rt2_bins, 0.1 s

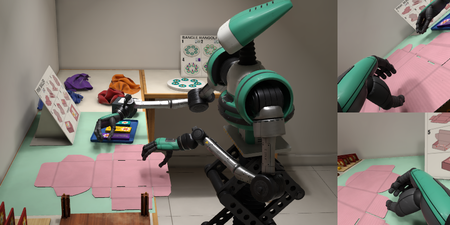R 566 -269 866, 9 81 -58, 99 -1 15, 15, tips 15 29 124, 21 59 126, 4 60 125, -12 61 122, -28 65 109. L 383 -26 863, 44 -15 -88, -84 27 -47, 55, tips 15 -12 124, 21 -81 126, 4 -82 125, -12 -82 122, -28 -85 109. Base. Camera 627 1631 1688, -17 -92 -35, -99 17 3

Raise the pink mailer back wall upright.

0 130 129 126 143 123 129 238 128 129 128 128 126 128 128 127 128 128 127 128 128 127 128 121 119 121 128 124 127 108 128 128 128 128 128 128 128 128 128 128 128 128 128 128 128 128 128 128
